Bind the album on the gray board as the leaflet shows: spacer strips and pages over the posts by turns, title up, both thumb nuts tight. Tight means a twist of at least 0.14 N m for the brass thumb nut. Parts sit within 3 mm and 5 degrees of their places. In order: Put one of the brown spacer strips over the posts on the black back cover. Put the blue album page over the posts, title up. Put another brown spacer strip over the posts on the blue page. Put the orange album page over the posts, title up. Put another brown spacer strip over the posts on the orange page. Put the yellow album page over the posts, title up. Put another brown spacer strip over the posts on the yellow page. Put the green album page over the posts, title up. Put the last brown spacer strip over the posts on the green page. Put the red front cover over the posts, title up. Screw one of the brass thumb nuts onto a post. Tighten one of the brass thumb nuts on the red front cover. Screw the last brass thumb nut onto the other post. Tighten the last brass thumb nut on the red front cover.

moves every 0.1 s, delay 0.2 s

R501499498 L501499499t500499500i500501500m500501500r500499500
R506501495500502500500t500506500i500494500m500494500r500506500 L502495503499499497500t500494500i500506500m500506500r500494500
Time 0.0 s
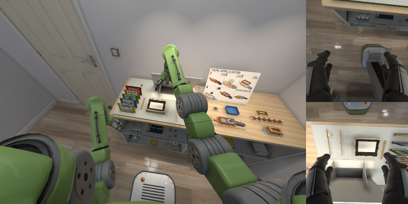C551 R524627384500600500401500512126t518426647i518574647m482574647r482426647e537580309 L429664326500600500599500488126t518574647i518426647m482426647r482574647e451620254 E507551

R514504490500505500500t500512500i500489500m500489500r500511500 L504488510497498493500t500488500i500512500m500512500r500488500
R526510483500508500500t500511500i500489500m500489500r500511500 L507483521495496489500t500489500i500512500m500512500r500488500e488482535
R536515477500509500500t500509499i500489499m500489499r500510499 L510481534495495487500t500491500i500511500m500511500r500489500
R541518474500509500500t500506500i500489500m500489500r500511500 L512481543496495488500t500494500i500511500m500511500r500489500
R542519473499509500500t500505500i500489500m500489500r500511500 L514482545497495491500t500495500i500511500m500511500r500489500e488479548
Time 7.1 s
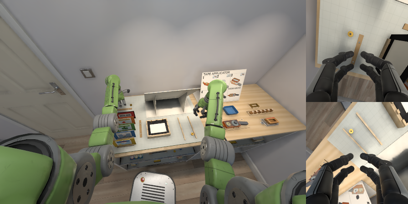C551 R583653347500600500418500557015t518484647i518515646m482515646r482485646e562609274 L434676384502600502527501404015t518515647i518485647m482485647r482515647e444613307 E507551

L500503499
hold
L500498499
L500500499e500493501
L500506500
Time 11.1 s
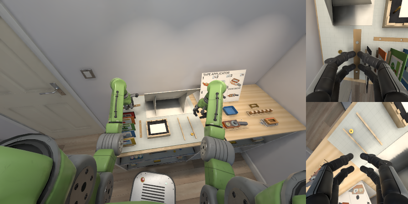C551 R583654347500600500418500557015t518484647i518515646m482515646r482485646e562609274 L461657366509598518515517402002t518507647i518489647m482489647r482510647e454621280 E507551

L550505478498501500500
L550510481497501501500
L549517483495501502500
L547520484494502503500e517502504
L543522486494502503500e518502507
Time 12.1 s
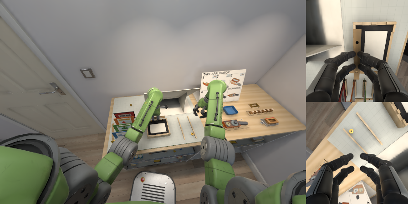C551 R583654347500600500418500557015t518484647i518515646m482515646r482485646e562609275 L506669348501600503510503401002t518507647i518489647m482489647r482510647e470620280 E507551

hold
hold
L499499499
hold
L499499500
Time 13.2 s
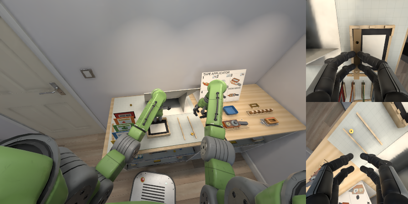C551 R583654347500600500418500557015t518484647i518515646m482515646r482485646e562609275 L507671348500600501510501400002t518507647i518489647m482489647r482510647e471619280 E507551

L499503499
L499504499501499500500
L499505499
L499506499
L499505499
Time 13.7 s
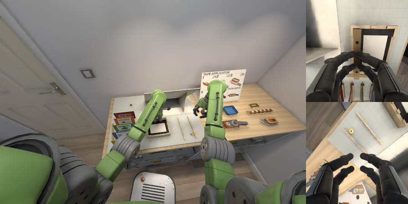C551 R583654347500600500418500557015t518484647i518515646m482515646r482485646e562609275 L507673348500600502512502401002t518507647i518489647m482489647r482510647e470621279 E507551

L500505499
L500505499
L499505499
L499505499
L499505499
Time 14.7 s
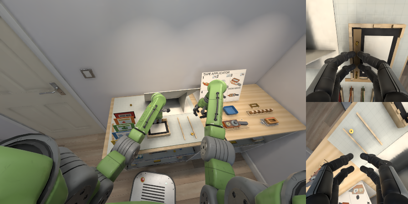C551 R583654347500600500418500557015t518484647i518515646m482515646r482485646e562609275 L507679348499600502512502401002t518507647i518489647m482489647r482510647e470623279 E507551

L499505499
hold
hold
L499499498
Lt500497498i500506497m500506497r500494497
L499498499t500503499i500500499m500500499r500500498
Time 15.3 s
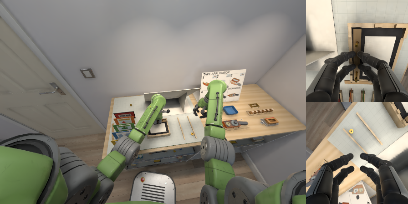C551 R583654347500600500418500557015t518484647i518515646m482515646r482485646e562609275 L507681348499600502512502401002t518507647i518489647m482489647r482510647e470624279 E507551

L499497499t500508500i500496500m500496500r500505500
L500493499t500508500i500495500m500495500r500505500
L498487498t500506501r500505501
L491476495502501501500
L482467490503502503500r500501500
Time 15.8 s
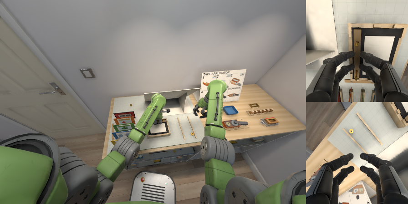C551 R583654347500600500418500557015t518484647i518515646m482515646r482485646e562609275 L507678348499600503512503401014t518515646i518485646m482485646r482515647e470623279 E507551

L470466484503502504500
L461470480503502504500e483498476
L454477477502501505500e481501474
L451483476501501506500e482502474
L451488475499500506500
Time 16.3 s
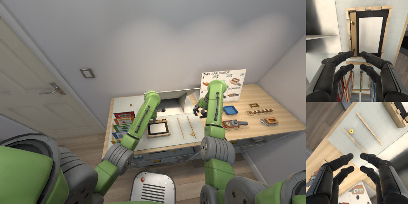C551 R583654347500600500418500557015t518484647i518515646m482515646r482485646e562609275 L491663340494599509509510401016t518516647i518484646m482485646r482516647e462621267 E507551

L450492475498499506500
L450495475496499507500
L450498475495498508500
L452500476493498509500
L457502478492497509500
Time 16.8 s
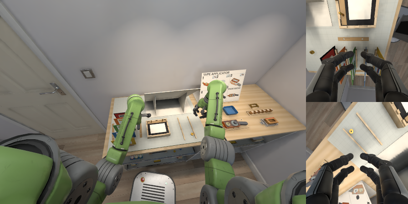C551 R583654347500600500418500557015t518484647i518515646m482515646r482485646e562609275 L465659327484599506509507401016t518516647i518484646m482485646r482516647e454621253 E507551

L466503483492497509500
L475504487492497508500
L486502493
hold
L499500498499500501500
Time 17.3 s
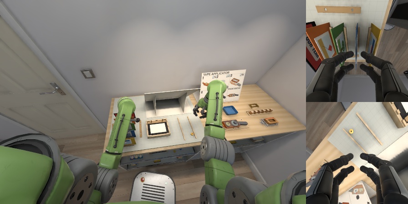C551 R583654347500600500418500557015t518484647i518515646m482515646r482485646e562609275 L449660320472596493513496401016t518516647i518484646m482485646r482516647e453618250 E507551

L500500498
hold
L500501499
L499507501
L499513502
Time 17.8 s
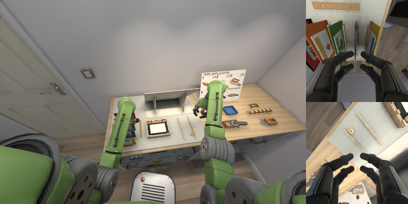C551 R583654347500600500418500557015t518484647i518515646m482515646r482485646e562609275 L449660319471595492513495401016t518516647i518484646m482485646r482516647e453618251 E507551

L500517502499499500500
L500518500
L500514499e500504499
L500508499e500501498
L500503499e500500499
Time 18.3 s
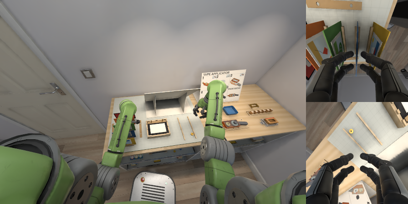C551 R583654347500600500418500557015t518484647i518515646m482515646r482485646e562609275 L449669320471595490514494401016t518516647i518484646m482485646r482516647e453622251 E507551

Le500501499
hold
Lt500497500i500502500m500502500r500497500
Lt500495500i500504500m500505500r500495500
Lt500494500r500495500
Lt500495500i500504500m500505500r500495500
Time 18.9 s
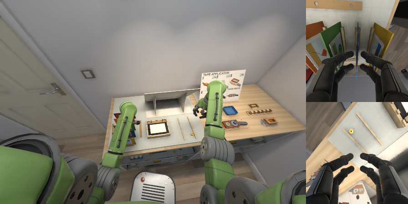C551 R583655347500600500418500557015t518484647i518515646m482515646r482485646e562609275 L449670320471595491514494401013t518515647i518485646m482485646r482515647e453622251 E507551

Lt500495500i500504500m500505500r500495500
Lt500495500i500504500m500505500r500495500
Lt500500499i500504501m500505500r500495500
Lt500498499i500501500m500502499r500498499
Lt500489495i500512494m500513493r500487493
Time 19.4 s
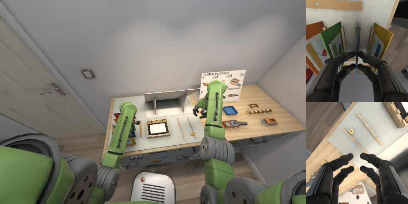C551 R583655347500600500418500557015t518484647i518515646m482515646r482485646e562609275 L449670320471595491514495401002t518509648i518490647m482491647r482508647e453622251 E507551

Lt500481491i500523487m500524486r500476486
Lt500476487i500530481m500531480r500469480
Lm500530481
L500495499t500478487r500472482
L500489499
L500480499
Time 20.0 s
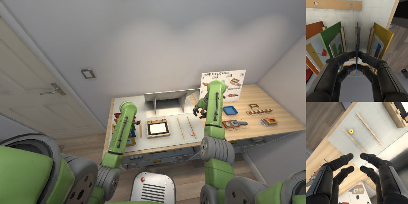C551 R583655347500600500418500557015t518484647i518515646m482515646r482485646e562609275 L449670320471595490514494401000t518506646i518492646m482493646r482505646e453622251 E507551

L500475499500501501500
L502479499500506506500
L504486498500512512500
L505488499499517516500
L505488498499519518500
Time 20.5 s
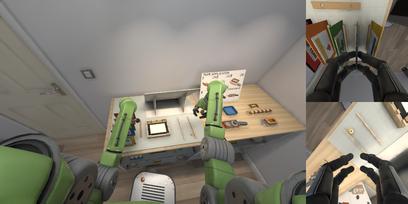C551 R583655347500600500418500557015t518484647i518515646m482515646r482485646e562609275 L450660320465593493508495400000t518506646i518492646m482493646r482505646e454617251 E507551

L506488498499520518500
L506488497499519518500
L505488497499519519500
L505489497499519519500
L505489497499519519500e496508494
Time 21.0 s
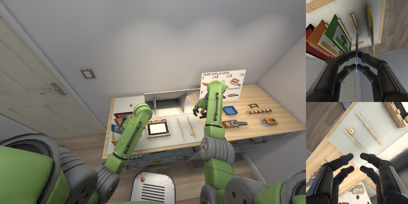C551 R583655347500600500418500557015t518484647i518515646m482515646r482485646e562609275 L452653320437577509476491403000t518506646i518492646m482493646r482505646e453621249 E507551

L505489497499518519500
L505489497498518519500
L506490497498519519500
L506491497499519520500
L506491496499518520500
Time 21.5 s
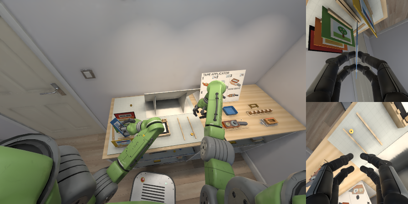C551 R583655347500600500418500557015t518484647i518515646m482515646r482485646e562609275 L454647320421552532450475417000t518506646i518492646m482493646r482505646e450626245 E507551

L507492496498518519500i500530481r500472483
L508493497498518519500
L509495497498518520500
L510496497498518520500
L512497498498519520500e481501495
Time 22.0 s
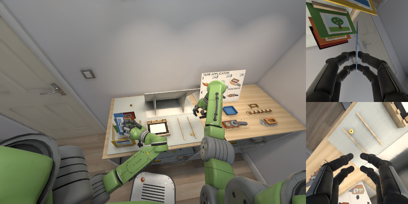C551 R583655347500600500418500557015t518484647i518515646m482515646r482485646e562609275 L459642319423526558438452438000t518506646i518492646m482493646r482505646e442629241 E507551

L514499498497519520500e481505497
L517501499497518519500
L520504499497518519500
L523507500497519519500
L526511501497519519500
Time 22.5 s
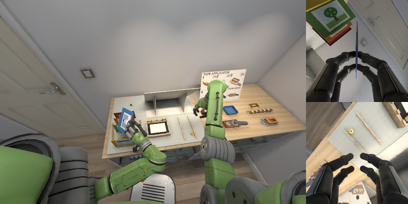C551 R583653347500600500418500557015t518484647i518515646m482515646r482485646e562608275 L467639320441504581443427462000t518506646i518492646m482493646r482505646e433628240 E507551

L531515502496519519500
L535519502495519519500
L538524503495519518500
L540528504495519517500
L541532505494519516500
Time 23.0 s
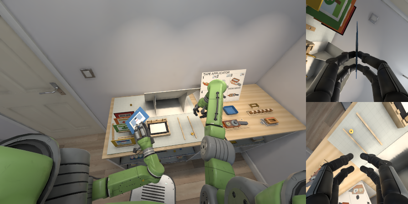C551 R583653347500600500418500557015t518484647i518515646m482515646r482485646e562609275 L484647322472495596463408485000t518506646i518492646m482493646r482505646e432628242 E507551

L540533505493518515500
L535534504493518514500
L529533503493517512500
L520527502494514510500t500479488i500531480m500529482r500473483
L511519501495511507500
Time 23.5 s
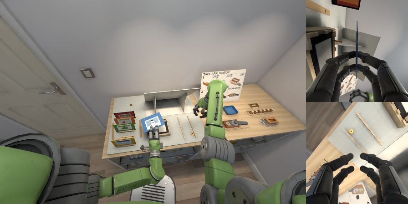C551 R583653347500600500418500557015t518484647i518515646m482515646r482485646e562609275 L505664324504502600489401502000t518506646i518492646m482493646r482505646e436630243 E507551

L504510500497507504500
hold
hold
hold
L499502500500501500500
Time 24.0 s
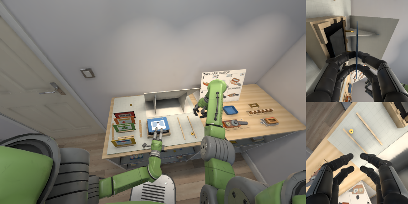C551 R583653347500600500418500557015t518484647i518515646m482515646r482485646e562609275 L511671325517508598499400509000t518506646i518492646m482493646r482505646e435630242 E507551

L499504501
L499504501500501500500
L499502500
L499503499
L500503499
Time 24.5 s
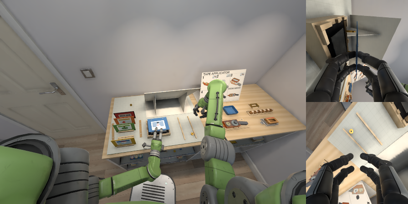C551 R583653347500600500418500557015t518484647i518515646m482515646r482485646e562609275 L510673326518509598499400509000t518506646i518492646m482493646r482505646e435630241 E507551

L500503499
L499503499499500500500
L499501500495500499500
L500499501491500498500
L500501500492500499500
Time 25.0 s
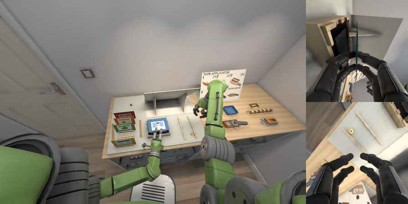C551 R583653347500600500418500557015t518484647i518515646m482515646r482485646e562609275 L510675326518510598499401510000t518506646i518492646m482493646r482505646e435630241 E507551

L500503499495500499500
L499503499
hold
hold
hold
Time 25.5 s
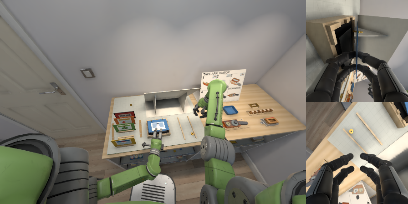C551 R583653347500600500418500557015t518484647i518515646m482515646r482485646e562609275 L510676326519519596497402520000t518506646i518492646m482493646r482505646e435628240 E507551

L500498499t500489495i500517491m500515493r500486493
L500497499t500501500i500501500m500501500r500499500
L500497499i500499500m500499500r500501500
L500497499499500500500t500501500i500499500m500499500r500501500
L500499497494500500500t500501499i500498499m500498499r500501499
L500500493489500499500t500502499i500498499m500498499r500502499e494496497
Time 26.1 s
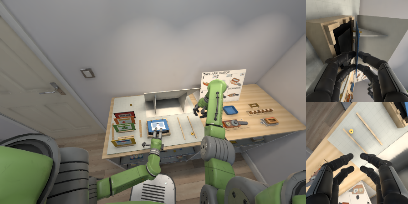C551 R583653347500600500418500557015t518484647i518515646m482515646r482485646e562609275 L510675326519520596497402521003t518509647i518490646m482491646r482508647e434628240 E507551

L501500490486500498500t500507500i500493500m500493500r500507500e492497497
L501500488485500498500i500494501e492496496
L501497486483500497500m500496501e493494497
L501495484482498497500t500501500e493495497
L498495489483490494500
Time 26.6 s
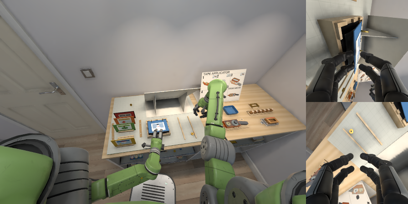C551 R583653347500600500418500557015t518484647i518515646m482515646r482485646e562608275 L511675321520542588494411544016t518516647i518483646m482485646r482514646e430625239 E507551

L493495496484480490500i500501500r500501500
L487495502483473488500
L481495505482470487500
L476494506481468486500i500501500
L472494507481468486500
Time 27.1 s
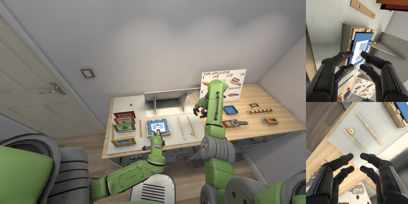C551 R583653347500600500418500557015t518484647i518515646m482515646r482485646e562608275 L505673319502566575460432561016t518515647i518484647m482485647r482515646e435623239 E507551

L469496508481468486500
L468499509481469487500
L469501509482470487500
L470503509483471487500
L472505508483472487500
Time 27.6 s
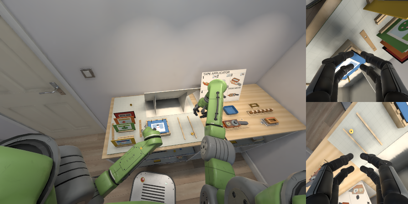C551 R583653347500600500418500557015t518484647i518515646m482515646r482485646e562608275 L490673322488589544416467543015t518515647i518484647m482485647r482515646e444619239 E507551

L474508507483472487500
L477510507483473487500
L481511506483475488500
L487510503486480490500
L491508501490485493500
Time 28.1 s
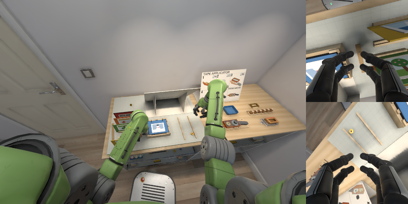C551 R583653347500600500418500557015t518484647i518515646m482515646r482485646e562608275 L477678326498600510400498501015t518515647i518484646m482485647r482515646e452616247 E507551

L495504500495492497500
L499501499499497499500
Le500522502
Le501522502
hold
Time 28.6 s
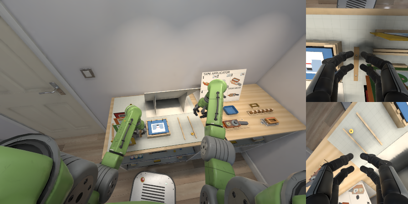C551 R583653347500600500418500557015t518484647i518515646m482515646r482485646e562608275 L475680326504600500401504487015t518515647i518484646m482485647r482515646e453615250 E507551

hold
L499507500
L499515500
L500519500
L500519499
L500514499
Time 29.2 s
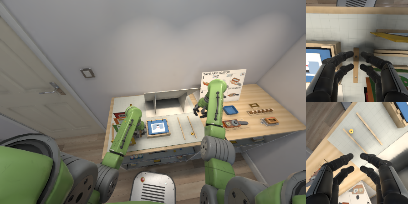C551 R583653347500600500418500557015t518484647i518515646m482515646r482485646e562608275 L475685326504600500401504487015t518515647i518484646m482485647r482515646e454617251 E507551

L499509499
L499505499500500502500
L498503499500500504500
hold
hold
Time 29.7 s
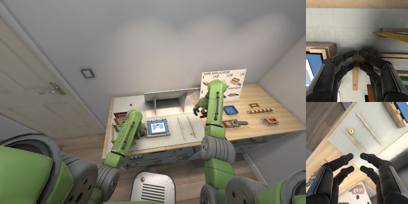C551 R583653347500600500418500557015t518484647i518515646m482515646r482485646e562608275 L475690326502600500401502487015t519515646i518484646m482485646r482515646e454619252 E507551

Le501512501
Lt500495500i500505500m500505500r500496500e501512501
Le500508500
Lt500495500r500496500
Lt500495500i500505500m500505500r500495500
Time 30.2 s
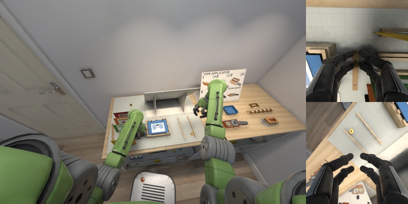C551 R583653347500600500418500557015t518484647i518515646m482515646r482485646e562608276 L475690326501600500401501487012t519513647i518485647m482485647r482514646e454621252 E507551

Lt500495500i500506500m500506500
Lt500495500r500495500
Lt500496500i500507499m500507499r500495500
Li500508499m500508499r500499500
Lt500499500i500509499
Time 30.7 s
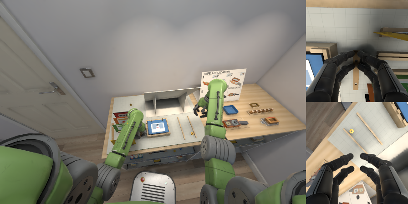C551 R583652347500600500418500557015t518484647i518515646m482515646r482485646e562608276 L475689327501600501401501487003t519506647i518487648m482487648r482509647e453621252 E507551

Lt500498499i500505498m500505498r500496499
Lt500494497i500509495m500509495r500491496
Lt500492496i500511494m500511494r500488495
Li500512495m500512495
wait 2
L498499499
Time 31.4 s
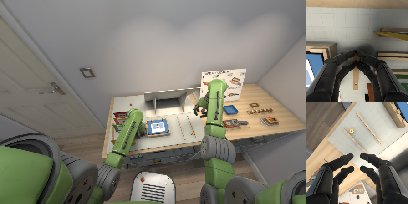C551 R583652348500600500418500557015t518484647i518515646m482515646r482485646e562608276 L475689327501600501401501487002t519505647i518488647m482488648r482508647e454621252 E507551

L500491500501502500500
L506478500505509500500
L513468499509517502500
L519462500509524503500
L522462503507530504500
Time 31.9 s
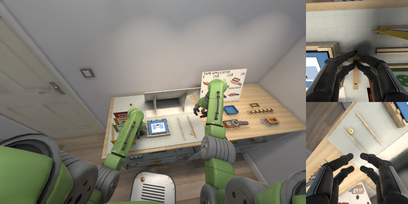C551 R583652347500600500418500557015t518484647i518515646m482515646r482485646e562608275 L478681326500600507400500500001t519506647i518488648m482488648r482508647e453619248 E507551

L523469512503534504500
L521478521500536504500
L518486527497537504500
L516493528496537504500
L513497527495537503500
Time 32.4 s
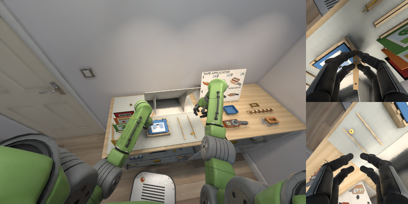C551 R583652347500600500418500557015t518484647i518515646m482515646r482485646e562608276 L489667335500599512419493558001t519506647i518488648m482488648r482508647e457617258 E507551

L511500523495536502500
L508503518495534501500
L506505513495531501500
L504504508496525500500
L502503504497519500500
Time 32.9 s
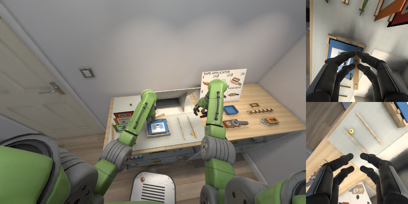C551 R583652347500600500418500557015t518484647i518515646m482515646r482485646e562608275 L495668346500600501469499595001t519506647i518488647m482488648r482508647e464616275 E507551

L500502501499510500500
hold
hold
hold
hold
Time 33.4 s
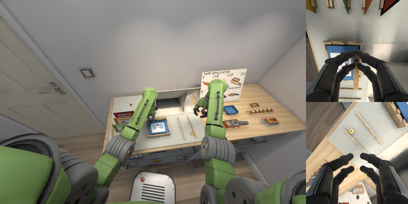C551 R583652347500600500418500557015t518484647i518515646m482515646r482485646e562608275 L495669347500600499487501599001t519505647i518489647m482489648r482508647e465616277 E507551

L500501499
L499502498501501499500
L499503497
L499504498501500500500
L499505499
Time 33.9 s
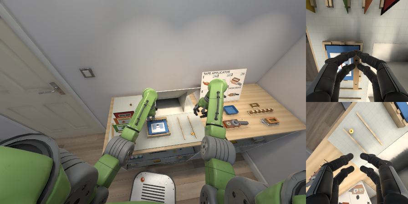C551 R583652347500600500418500557015t518484647i518515646m482515646r482485646e562608275 L495670347501600499487501599001t519505647i518489647m482489648r482508647e465616276 E507551

L499505499
L500505499
L500505499
L500505499
L499506499
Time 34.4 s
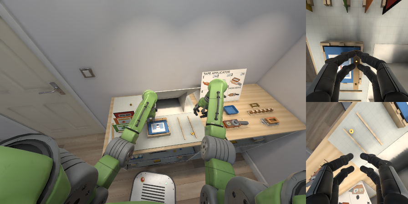C551 R583652347500600500418500557015t518484647i518515646m482515646r482485646e562608275 L495673347501600500487500599001t519505647i518489647m482489648r482508647e465618276 E507551

L499505499
L499505499
L499505499
L499506499
L500505499
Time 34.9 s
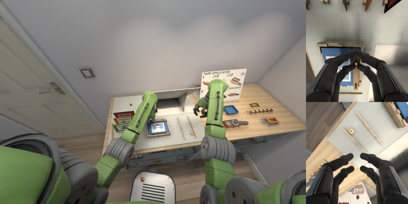C551 R583652347500600500418500557015t518484647i518515646m482515646r482485646e562608275 L495676347500600500487500599001t519505647i518489647m482489648r482508647e465619276 E507551

L500504499
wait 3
Lt500494497i500510496m500510496r500491496
L500499499t500499498i500505497m500505497r500496497
L500498499t500506500i500499499m500499499r500504499
L500497499t500510500i500495499m500495499r500507499
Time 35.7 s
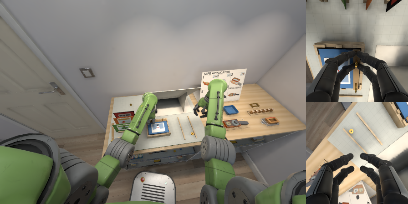C551 R583652347500600500418500557015t518484647i518515646m482515646r482485646e562608275 L495678347500600500487500599000t519505647i518489647m482489647r482508647e465620276 E507551

L499493499t500510500i500494500m500494500r500508500
L498487499500498499500t500505500r500505500
Re500499501 L496479499500486499500i500498500m500498500e498496501
L492473499500473498500
L487470499500464498500
